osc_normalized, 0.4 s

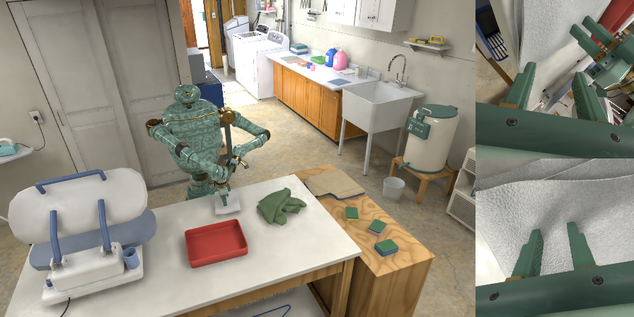R 554 85 30, 0 2 -100, -100 0 0, 30. L 405 143 85, 64 -58 -50, 62 1 79, 45. Base. Camera 1965 -99 1162, -84 17 -51, 25 97 -8

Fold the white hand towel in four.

[-0.016, 0.000, 0.016, -0.001, -0.007, 0.002, 0.45, -0.002, 0.000, 0.001, 0.000, 0.000, 0.000, 0.18, -0.218, 0.000, 0.000]
